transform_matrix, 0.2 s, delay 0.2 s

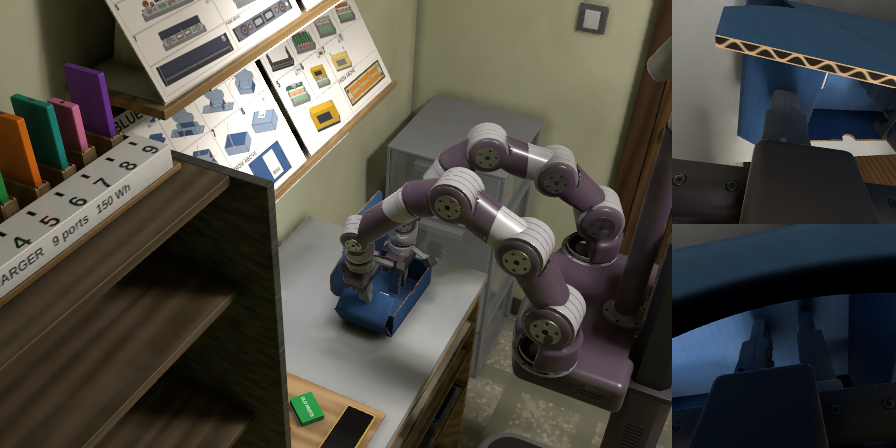R 486 -36 15, 4 -1 -100, -2 -100 1, 25. L 496 132 111, 0 -22 -98, -2 -98 22, 0. Base. Camera -89 1360 1347, 38 -70 -60, -88 -47 -1
right matrix: 0.999 -0.023 0.041 0.486 -0.022 -1.000 -0.008 -0.036 0.041 0.007 -0.999 0.015; gripper: 0.025
left matrix: 1.000 -0.019 0.000 0.496 -0.018 -0.975 -0.219 0.132 0.004 0.219 -0.976 0.111; gripper: 0.000
base: 0.000 0.000 0.000

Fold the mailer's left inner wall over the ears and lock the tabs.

right matrix: 0.999 -0.022 0.039 0.484 -0.022 -1.000 -0.015 -0.037 0.039 0.014 -0.999 0.003
left matrix: 0.999 -0.016 0.039 0.497 -0.007 -0.977 -0.213 0.129 0.042 0.213 -0.976 0.099; gripper: 0.052
